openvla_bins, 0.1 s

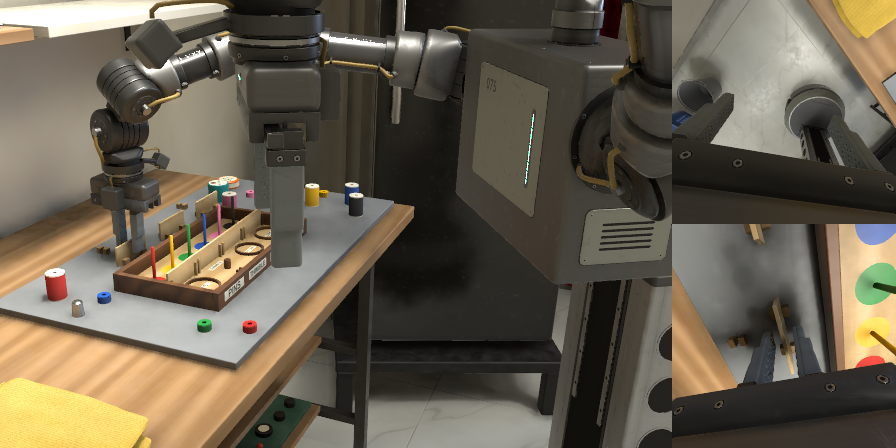R -363 34 1302, -2 93 36, 93 15 -33, 22. L -45 -4 558, -2 93 36, -19 -36 91, 110. Camera 549, 2 -93 -36

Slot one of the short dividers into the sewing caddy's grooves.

128 128 128 128 128 128 3 128 128 128 128 128 128 255
